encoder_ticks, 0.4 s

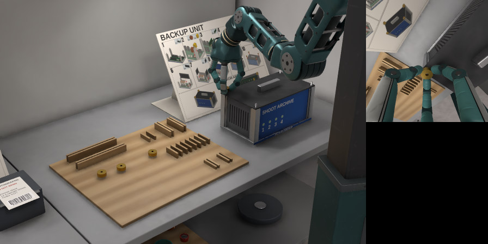R joints -14 21 84 16 -68 156, 540 143 144, -1 0 -100, -80 -60 0, 22, tips 0 -20 151, 17 10 151, -16 9 151. Torso joints 812. Base. Camera -926 557 816, 87 -17 -46, -19 -98 -1
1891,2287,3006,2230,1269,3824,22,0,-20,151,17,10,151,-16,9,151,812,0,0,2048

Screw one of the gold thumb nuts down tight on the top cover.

1937,2355,2895,2456,1092,3367,21,0,-20,150,17,9,151,-16,9,150,812,0,0,2048
